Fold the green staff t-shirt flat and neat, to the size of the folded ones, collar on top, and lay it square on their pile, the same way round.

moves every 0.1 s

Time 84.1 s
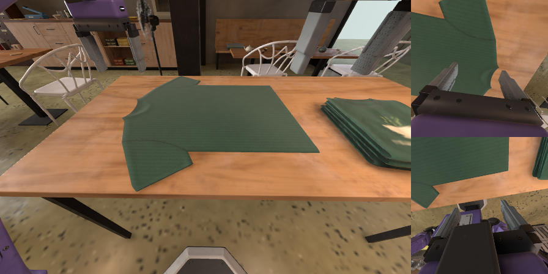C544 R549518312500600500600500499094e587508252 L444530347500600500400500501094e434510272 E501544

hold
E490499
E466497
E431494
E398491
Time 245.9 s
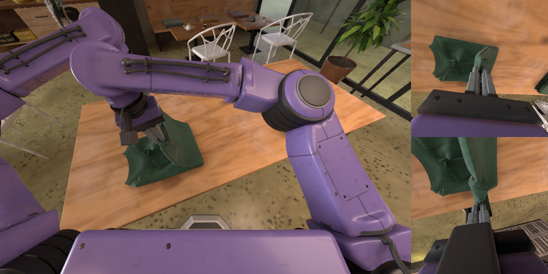C554 R464584312514599506591484539006e540541301 L444584359515599506591484539008e390543287 E500554

R517500505500505500500 L526500508500505500500 B501500525
R517500505500506500500 L527500508500505500500 B501500525
R518500504500506499500 L528499508500506500500e519500515 B501500526
R519500504500506499500 L529499508500506500500e520501515 B501500526
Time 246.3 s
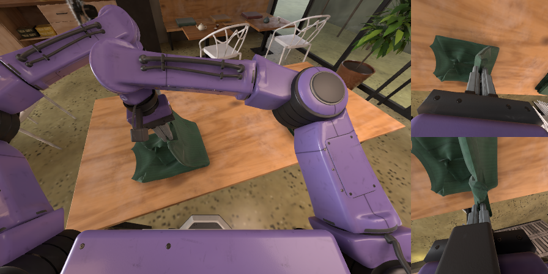C554 R470584313515599505593484532006e545540303 L453584362514599505593485532008e396541292 E500554

R520500504500506499500 L529500507501506500500 B501500527
R520499504500506500500 L530500507501506499500 B501500526
R520499504500506500500 L530500507501506499500 B501500527
R520500503500506500500e520500502 L531500506500506499500 B501500527
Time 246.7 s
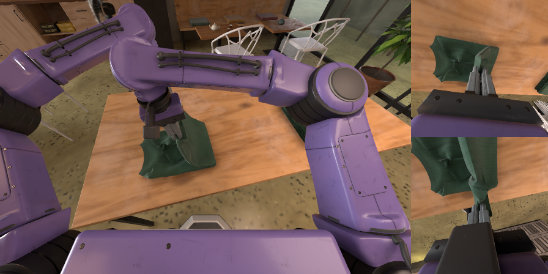C554 R477584315515599504595484525006e552539303 L464584365515599504595484525008e404541297 E500554

R520500503500506500500e519500502 L531500505500506500500 B501500527
R520500502499506500500e519500501 L532499505500506500500 B501500526
R521500502499506500500e520497500 L532499504500506500500 B501500526
R521500501500506499500e519497499 L532500503500506500500 B501500526
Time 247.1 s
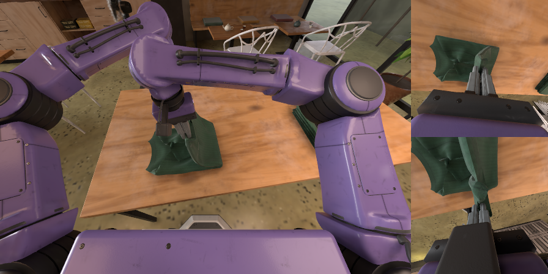C554 R484584316515599503597485518006e559539304 L475584366515599502597485518008e413541301 E500554

R520499501500506499500e518498499 L531500503501506499500 B501500525
R519499500500506499500 L531500503501506499500 B501500525
R519499501500506500500 L530499502501506499500 B501500524
R520500500500506500500 L529500501500505500500 B501500524
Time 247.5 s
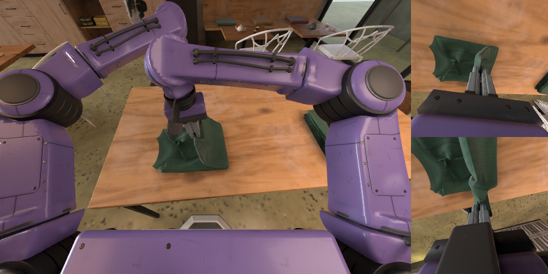C554 R491584316516599502598484511006e565538303 L486584367516599502598484511008e422541304 E500554

R520500500500506500500 L529500501500505500500 B501500522
R519500499500506500500 L529500500500505500500 B501500522
R518500499500505500500 L528500500500506500500 B501500521
R517500499500505500500e516500497 L526500499500505500500 B501500520
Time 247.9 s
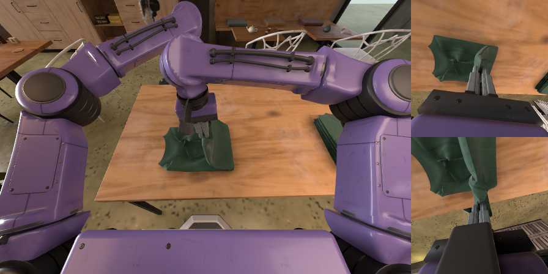C554 R498584316515599501599485504006e572537302 L496584367515599500599485504008e431542306 E500554

R516500499499505499500e514500497 L525500499501505499500 B501500518
R515500499499505499500e513501497 L524499499501504499500 B501500517
R514499499500505499500 L523499499500504499500 B501500516
R513500498500504500500 L521499499500504500500 B501500515
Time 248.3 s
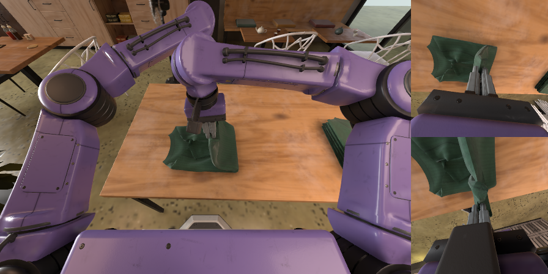C554 R503583315516599500599484498006e577536301 L504583367516599500599484499008e439542306 E500554

R513499498500504500500 L520500498500504500500 B500500514
R512500498500503500500 L518500498501504500500 B500500512
R511499498500503500500 L517500498500503500500 B500500510
R509500498500503500500 L515500498500503500500 B501500509
